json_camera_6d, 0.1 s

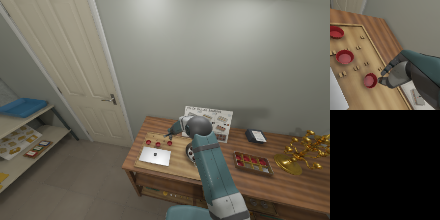R 49 252 980, 2 85 52, -20 -51 84, 0, tips 15 36 124, 16 58 125, 6 43 74. Base. Camera 890, 0 -78 -63
{"arm": {"position": [0.049, 0.252, 0.980], "rotation": [-0.979, 0.127, -0.161, -0.203, -0.508, 0.837], "gripper": 0.000, "thumb": [0.015, 0.036, 0.124], "index": [0.016, 0.058, 0.125], "middle": [0.006, 0.043, 0.074]}, "base": [0.000, 0.000, 0.000]}

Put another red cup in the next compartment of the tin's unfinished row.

{"arm": {"position": [0.047, 0.252, 0.981], "rotation": [-0.977, 0.132, -0.165, -0.210, -0.512, 0.833], "gripper": 0.000, "thumb": [0.015, 0.035, 0.124], "index": [0.015, 0.058, 0.125], "middle": [0.006, 0.044, 0.074]}, "base": [0.000, 0.000, 0.000]}
